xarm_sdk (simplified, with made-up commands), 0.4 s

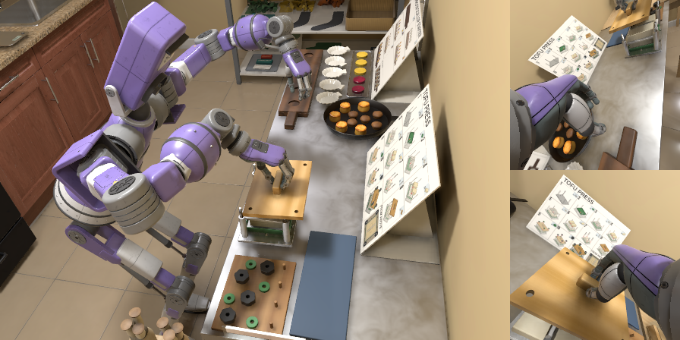R 519 -90 170, 20 1 -98, 98 4 20, 15, tips 15 28 125, 22 58 125, 4 59 125, -13 60 121. L 494 363 151, 1 -1 -100, -70 71 -1, 42, tips 15 -18 125, 23 -76 125, 6 -75 126, -10 -40 66. Base. Camera 728 -914 936, -24 72 -65, 97 23 -10
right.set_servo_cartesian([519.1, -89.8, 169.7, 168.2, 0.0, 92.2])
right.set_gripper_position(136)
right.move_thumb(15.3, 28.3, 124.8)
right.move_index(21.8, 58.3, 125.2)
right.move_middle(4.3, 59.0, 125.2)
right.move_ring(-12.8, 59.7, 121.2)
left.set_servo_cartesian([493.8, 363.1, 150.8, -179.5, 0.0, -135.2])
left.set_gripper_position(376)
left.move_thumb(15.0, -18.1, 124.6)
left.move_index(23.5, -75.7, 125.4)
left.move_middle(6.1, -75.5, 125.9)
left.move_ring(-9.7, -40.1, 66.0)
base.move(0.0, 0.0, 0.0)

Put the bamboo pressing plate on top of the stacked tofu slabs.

right.set_servo_cartesian([483.5, -67.5, 163.3, 169.8, 0.0, 92.7])
right.set_gripper_position(4)
right.move_thumb(16.4, 49.7, 118.4)
right.move_index(20.7, 46.5, 120.8)
right.move_middle(4.5, 54.8, 123.7)
right.move_ring(-12.4, 57.8, 120.9)
left.set_servo_cartesian([493.5, 363.1, 150.7, -179.5, 0.0, -135.2])
left.set_gripper_position(378)
left.move_thumb(15.0, -18.2, 124.6)
left.move_index(23.5, -75.4, 125.4)
left.move_ring(-9.7, -40.1, 65.4)
base.move(0.1, -0.2, 0.0)
